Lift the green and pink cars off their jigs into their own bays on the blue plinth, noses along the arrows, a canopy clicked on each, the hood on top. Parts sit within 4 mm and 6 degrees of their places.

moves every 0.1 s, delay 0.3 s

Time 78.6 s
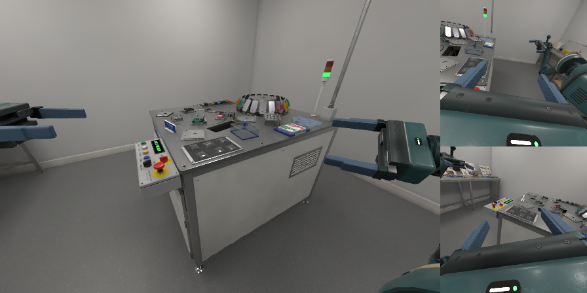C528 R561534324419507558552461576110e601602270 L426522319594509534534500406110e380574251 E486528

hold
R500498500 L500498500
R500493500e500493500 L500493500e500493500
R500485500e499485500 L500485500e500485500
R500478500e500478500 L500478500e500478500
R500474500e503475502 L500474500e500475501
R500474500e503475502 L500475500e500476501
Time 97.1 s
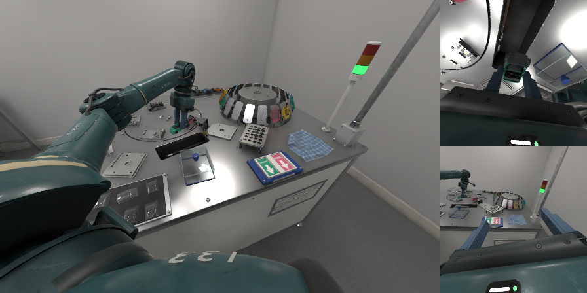C540 R611529259480507598590461521110e604598192 L461586384481595477572498430041e431543335 E529540

L550500479499481501500e523485504
L551500479499480501500e523485503
L552499479498480501500e525491502
L551500479498481501500
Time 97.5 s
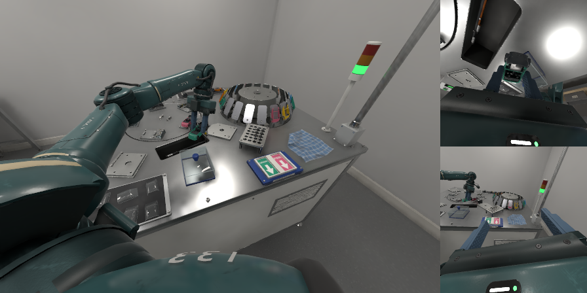C540 R611529259480507598590461521110e604597192 L482586375485594470588498452041e441538337 E529540

L551501479498481501500
L551500479498481501500
L551499480498481501500
L551500480498481500500
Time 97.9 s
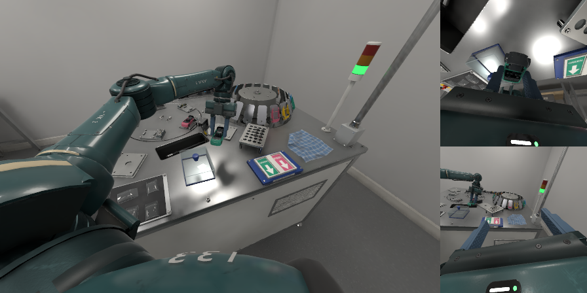C540 R611529259480507598590461521110e604597192 L504586366493593464598499478041e452536338 E529540

L551501479498481500500
L551501480498481500500
L549504481498482500500
L540512485498483499500
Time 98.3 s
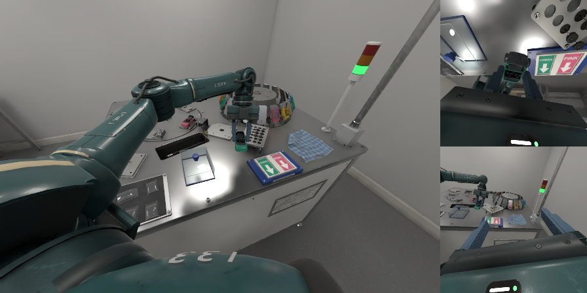C540 R611529259480507598590461521110e604597192 L525585357502592460600500505041e463538337 E529540

L529520488498486499500
L515521494499491500500
L507517498500496500500
L502510500
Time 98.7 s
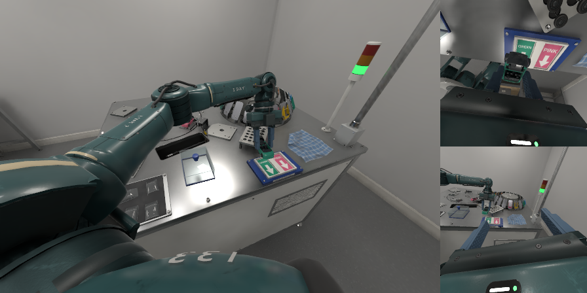C540 R611529259480507598590461521110e604597192 L544589350512590459595501530041e472541335 E529540

L500504500
hold
hold
hold
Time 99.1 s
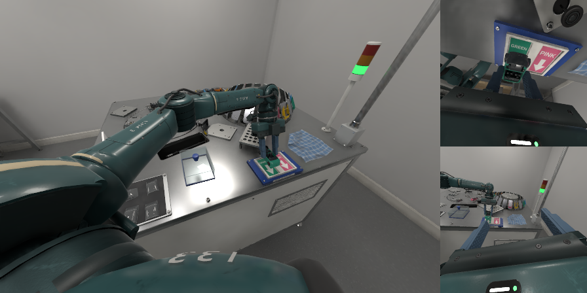C540 R611529259480507598590461521110e604597192 L547595349514590459593501536041e473543335 E529540

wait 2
L501510499
L502519499
L503523499499500500500
L502519500
L500515499
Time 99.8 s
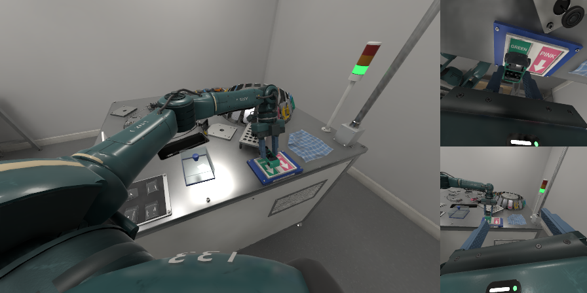C540 R611529259480507598590461521110e604597192 L547597349514590459593501535041e474545335 E529540

L500510500501500499511
L500505500
L500502500500500500500
hold
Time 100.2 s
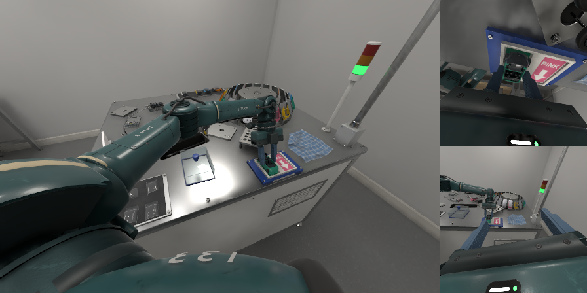C540 R611529259480507598590461521110e604597192 L547605348515590458593501536041e474548334 E529540

hold
hold
L499486501500501500500
L497472502502502501510
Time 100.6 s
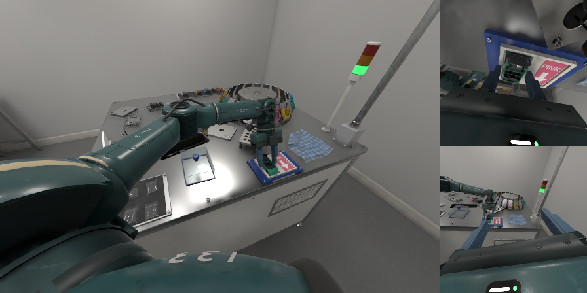C540 R611529259480507598590461521110e604597192 L547606349515590459593501536052e474549334 E529540

L491458508506504502500
L483456515509507503500
L472465526511509503500
L463481533512510503500
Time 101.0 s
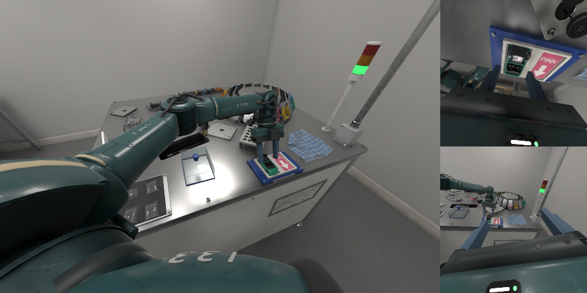C540 R611529259480507598590461521110e604597192 L546596350512592462595501533062e473543335 E529540

L457493537512509503500
L455498538512509503500
L455500539511509502500
L456500539511509502500
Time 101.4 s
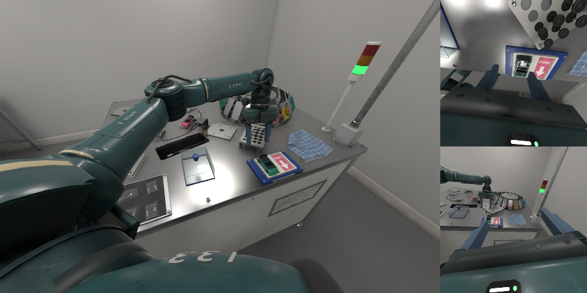C540 R611529259480507598590461521110e604597192 L532586362505597477598500520062e465535337 E529540

L456500540512509501500
L456501539512509501500
L456501539512509501500e472494498
L457500539512509500500e472495497
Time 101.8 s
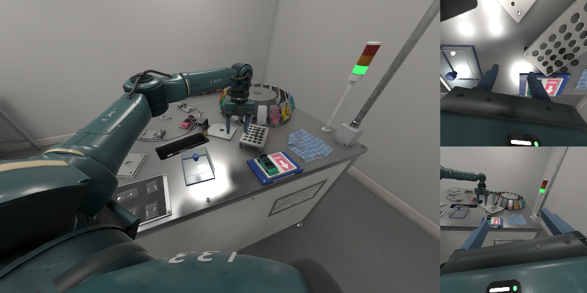C540 R611529259480507598590461521110e604597192 L513586379500600493600500507062e453533337 E529540

L457499539512509499500
L457499539512509499500
L456500540512509499500
L457500539512508499500
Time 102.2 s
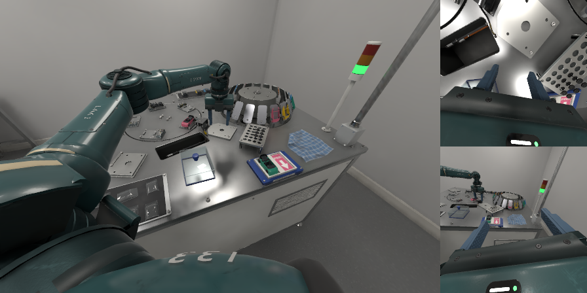C540 R611529259480507598590461521110e604597192 L495586395501599510600500494062e441532336 E529540

L457499539512508498500
L458500539512509498500
L459504538512509497500
L461510536512509497500
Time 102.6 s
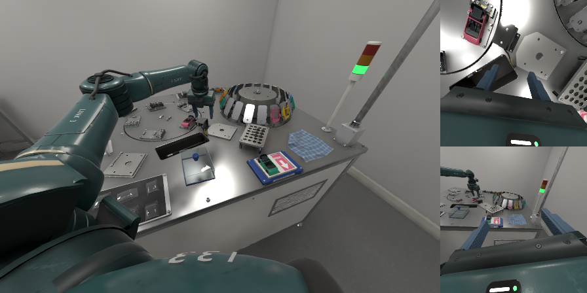C540 R611529259480507598590461521110e604597192 L477585411505596527598500482062e432534334 E529540

L466516531511509497500
L474521525509508497500
L483519517507505497500
L490515510505503498500
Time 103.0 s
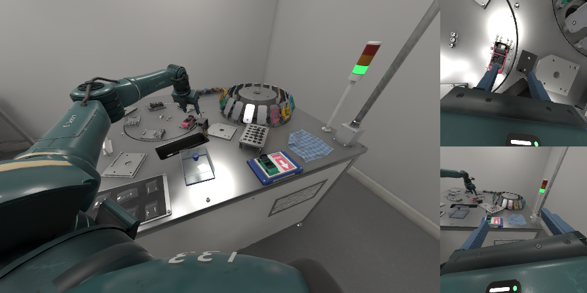C540 R611529259480507598590461521110e604597192 L461589426513590541595500469062e427538333 E529540

L496507505
L499503502
hold
hold
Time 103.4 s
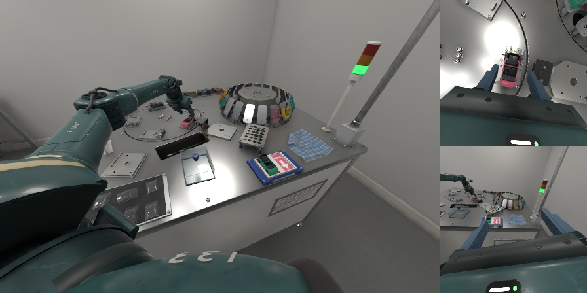C540 R611529259480507598590461521110e604597192 L455595431518587547593500464062e426543333 E529540

hold
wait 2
L500508501
L499516502500501500500
L499519501
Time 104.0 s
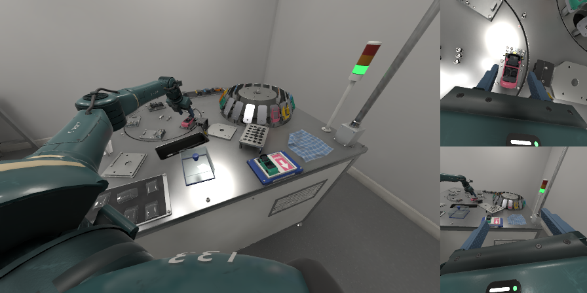C540 R611529259480507598590461521110e604597192 L455595431518587547593500464062e427543333 E529540

L500517501
L501514500
L500511500
L500507500
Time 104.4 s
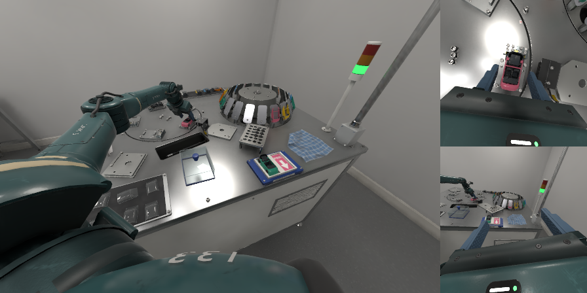C540 R611529259480507598590461521110e604597192 L455602432518587546593500463062e428546333 E529540

hold
L500500500
L499500500500500500471
hold
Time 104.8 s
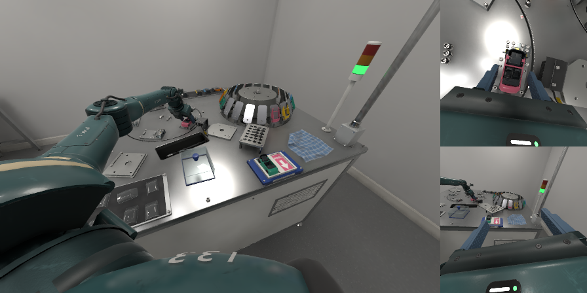C540 R611529259480507598590461521110e604597192 L455605432518587546593500463062e429548334 E529540

hold
hold
hold
hold
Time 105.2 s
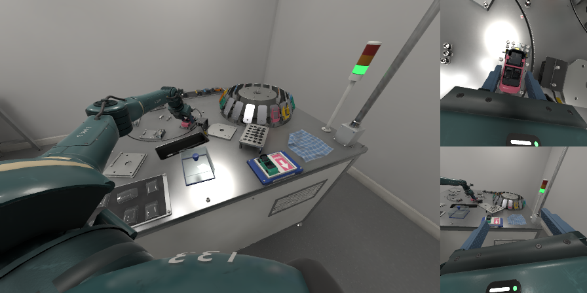C540 R611529259480507598590461521110e604597192 L455605432518587547593500463042e429548334 E529540

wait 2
L500486500
L501472499
L506457496500497500500
L513454491500494500500
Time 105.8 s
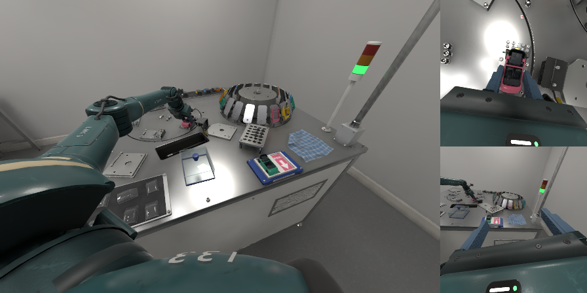C540 R611529259480507598590461521110e604597192 L455604432518587546593500463041e429547333 E529540

L525463483500493500500
L536479475500492500500
L542492471500492500500e495487497
L544498470500492500500
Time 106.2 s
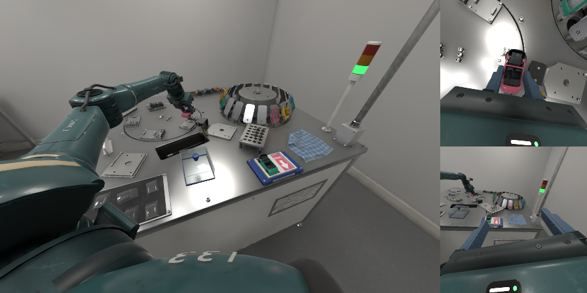C540 R611529259480507598590461521110e604597192 L460587428515587548595500470041e424539332 E529540

L545500469500492500500
L545500468500492500500
L545500468500492499500
L544500469500492499500
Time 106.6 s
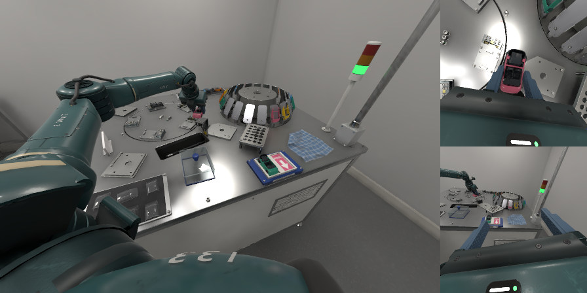C540 R611529259480507598590461521110e604597192 L478585415509586549598501481041e424535332 E529540

L545500469500492500500
L545500469500493500500
L545500468500493500500
L544500468499492500500e536495506
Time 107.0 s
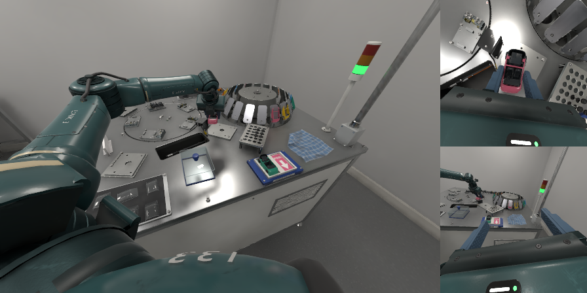C540 R611529259480507598590461521110e604597192 L497585402504586550600500492041e432533334 E529540

L545500468499492500500e539492504
L545500469500492500500
L545500469500492500500
L545500468500493499500
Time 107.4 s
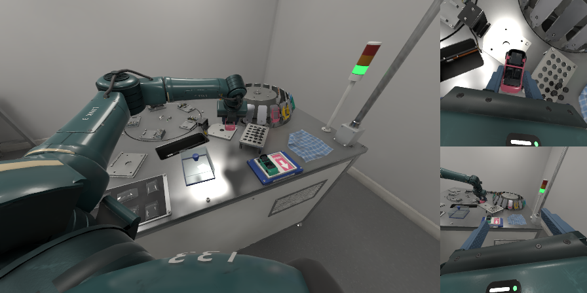C540 R611529259480507598590461521110e604597192 L516585389498587550600500503041e446532337 E529540

L544500468500493500500
L544500468500492500500
L545500468500492500500
L545501468500493500500
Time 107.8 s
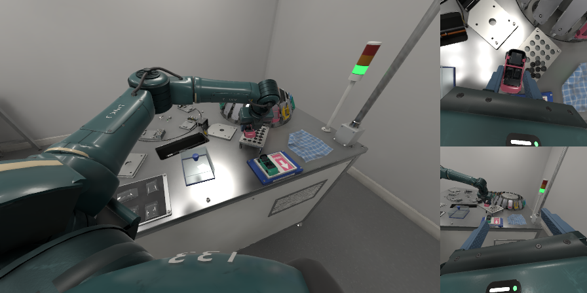C540 R611529259480507598590461521110e604597192 L534585376493587549599500514041e464531336 E529540

L544504469501493500500
L541508470501492500500
L534517476500493499500
L524524483500495499500
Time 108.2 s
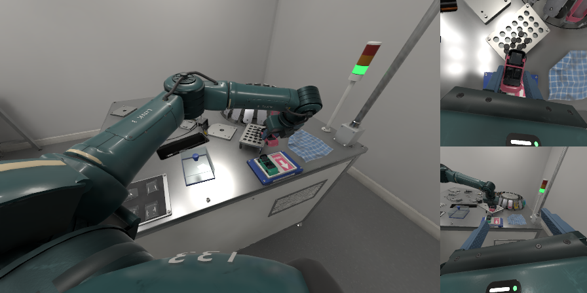C540 R611529259480507598590461521110e604597192 L553586363487587548597501525041e485532330 E529540

L513524491500497500500
L506519496
L502510499
L500503500
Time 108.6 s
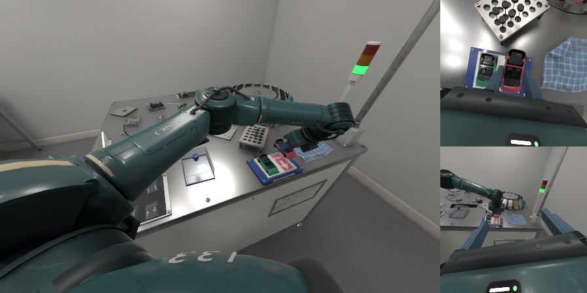C540 R611529259480507598590461521110e604597192 L564595355483587547594501533041e499538323 E529540

hold
hold
hold
hold
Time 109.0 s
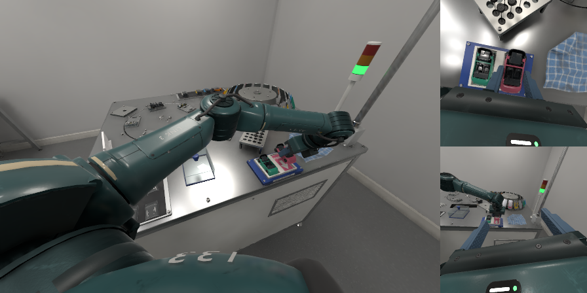C540 R611529259480507598590461521110e604597192 L564597355483587547594501533041e499540322 E529540

hold
L499509500500499499500
L499517500
L499520500
L499516500
L499512499
L500509500500500500511
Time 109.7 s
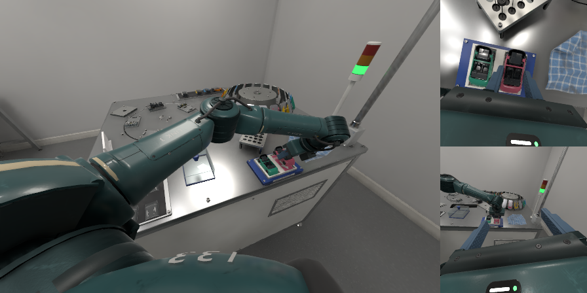C540 R611529259480507598590461521110e604597192 L564602355483587547594500534041e499542322 E529540

L500505500
hold
hold
hold
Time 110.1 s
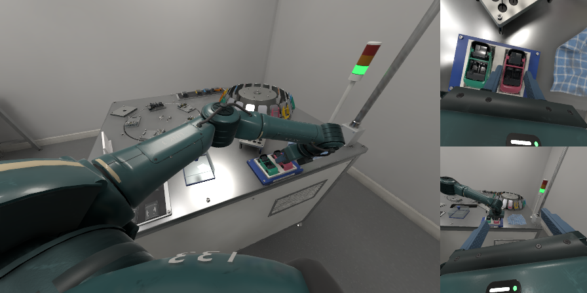C540 R611529259480507598590461521110e604597192 L564606355483587547594500534052e499544322 E529540

hold
L500489500
L500477500
L500462501
L500455500
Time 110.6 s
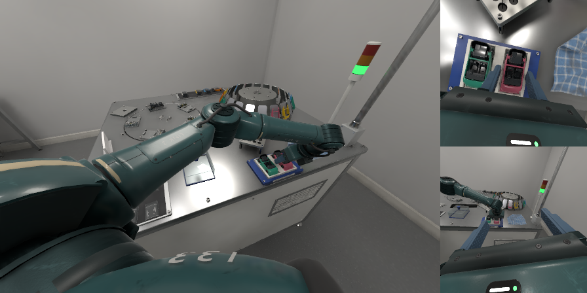C540 R611529259480507598590461521110e604597192 L564606355483587547594500534052e499544322 E529540

L500451500
L500453499
L500458500
L500465500
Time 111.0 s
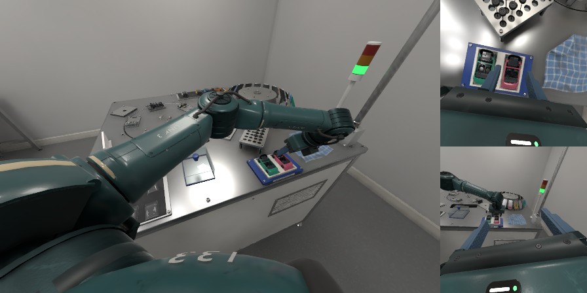C540 R611529259480507598590461521110e604597192 L564587355483587547594500534052e498535323 E529540

L501475500
L500483500
L500492500
hold
